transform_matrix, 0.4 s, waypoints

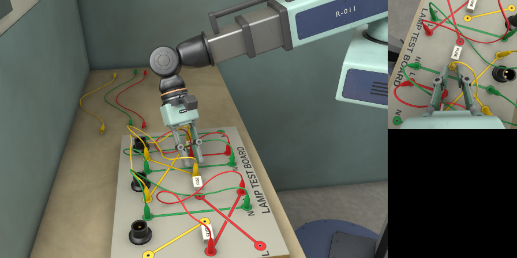R 418 387 37, -45 34 -83, 61 79 0, 20. Base. Camera 119 967 528, 38 -76 -53, -90 -44 -2
matrix: -0.655 0.610 -0.446 0.418 0.503 0.793 0.345 0.387 0.564 0.002 -0.826 0.037; gripper: 0.020
base: 0.000 0.000 0.000

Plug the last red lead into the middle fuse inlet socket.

matrix: -0.401 0.899 -0.176 0.462 0.829 0.438 0.348 0.356 0.390 -0.006 -0.921 0.085; gripper: 0.023
